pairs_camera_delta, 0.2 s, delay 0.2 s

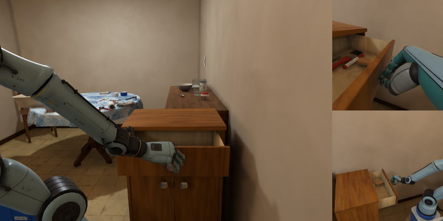R 22 213 876, 32 69 65, 94 -31 -14, 12, tips 22 43 147, 24 68 150, 5 78 149, -15 67 145, -33 70 130. Camera 495, -3 -97 -26

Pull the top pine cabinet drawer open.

position x=+0 y=+4 z=-10 rotation rx=-0.5 ry=+0.3 rz=+0.0 grip=-12 thumb thumb_x=-4 thumb_y=+37 thumb_z=-18 index index_x=-1 index_y=-27 index_z=-13 middle middle_x=+0 middle_y=-11 middle_z=-5 ring ring_x=+0 ring_y=+0 ring_z=+0 little little_x=+0 little_y=+0 little_z=+0
